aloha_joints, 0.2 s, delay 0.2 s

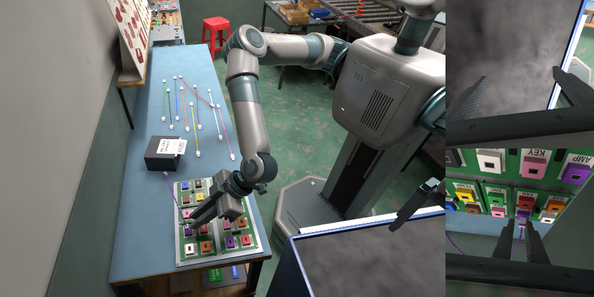R joints 109 -2 -125 83 -109 68 -67, 763 24 867, 62 -22 -76, 34 94 1, 21. L joints 128 68 -100 117 -66 106 -129, 453 400 1063, 0 0 -100, 0 -100 0, 128. Torso joints 591. Base. Camera 862 385 1509, -33 -63 -70, -88 47 -1
[2.234, 1.191, -1.746, 2.036, -1.149, 1.853, -2.258, 1.00, 1.896, -0.041, -2.181, 1.452, -1.895, 1.193, -1.165, 0.16, 0.591, 0.000, 0.000, 0.000]

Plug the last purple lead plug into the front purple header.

[2.233, 1.191, -1.747, 2.036, -1.150, 1.852, -2.258, 1.00, 1.982, 0.068, -2.102, 1.544, -1.702, 1.318, -1.063, 0.16, 0.591, 0.000, 0.000, 0.000]
